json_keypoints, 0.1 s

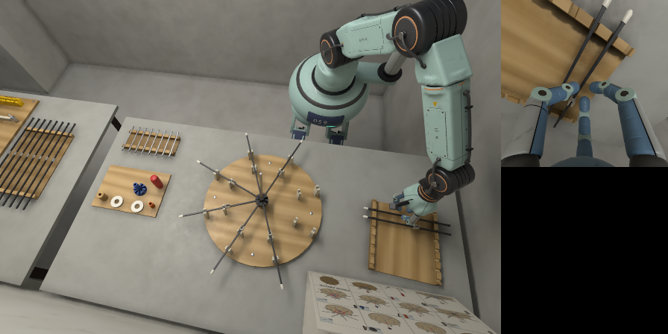R 417 267 51, 0 1 -100, -100 5 0, 19, tips 0 -18 147, 15 9 147, -15 9 147. Base. Camera 795 -116 929, -46 -14 -88, -19 98 -5
{"arm": {"points": [416.4, 266.4, 170.6, 436.4, 266.1, 50.7, 397.4, 267.9, 50.5], "thumb": [0.0, -17.7, 146.5], "index": [15.0, 8.9, 146.6], "middle": [-15.1, 8.7, 146.5]}, "base": [0.0, 0.0, 0.000]}

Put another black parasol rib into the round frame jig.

{"arm": {"points": [416.5, 266.4, 164.6, 436.4, 266.0, 44.7, 397.4, 267.9, 44.5], "thumb": [0.0, -17.6, 146.5], "index": [14.9, 8.9, 146.7], "middle": [-15.7, 9.3, 146.4]}, "base": [0.0, -0.1, 0.000]}
